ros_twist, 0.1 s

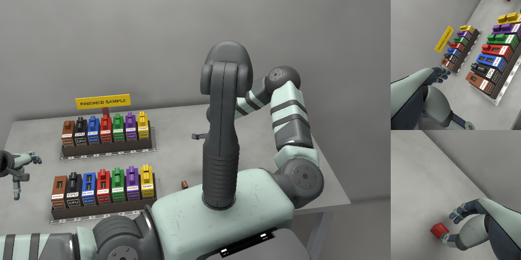R 528 -247 904, 1 0 -100, 82 -57 1, 30, tips 13 18 105, 20 61 106, 5 61 105, -9 34 56. L 454 380 1074, 0 0 -100, -87 50 -1, 81, tips 13 27 93, 18 -105 93, 4 -106 95, -11 -106 91. Base. Camera -406 248 1873, 70 -30 -64, -40 -92 0

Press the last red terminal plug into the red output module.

right_twist: {linear: {x: -0.005, y: -0.003, z: -0.047}, angular: {x: 0.00, y: 0.00, z: 0.00}}
right_gripper: {position: 0.029}
right_thumb: {thumb_x: -0.001, thumb_y: 0.009, thumb_z: 0.000}
right_index: {index_x: -0.001, index_y: -0.025, index_z: 0.005}
right_middle: {middle_x: 0.000, middle_y: -0.010, middle_z: 0.000}
right_ring: {ring_x: 0.000, ring_y: 0.000, ring_z: 0.000}
left_twist: {linear: {x: 0.000, y: 0.000, z: 0.000}, angular: {x: 0.00, y: 0.00, z: 0.00}}
left_gripper: {position: 0.081}
left_thumb: {thumb_x: 0.000, thumb_y: 0.000, thumb_z: 0.000}
left_index: {index_x: 0.000, index_y: 0.000, index_z: 0.000}
left_middle: {middle_x: 0.000, middle_y: 0.000, middle_z: 0.000}
left_ring: {ring_x: 0.000, ring_y: 0.000, ring_z: 0.000}
cmd_vel: {linear: {x: 0.000, y: 0.000}, angular: {z: 0.00}}
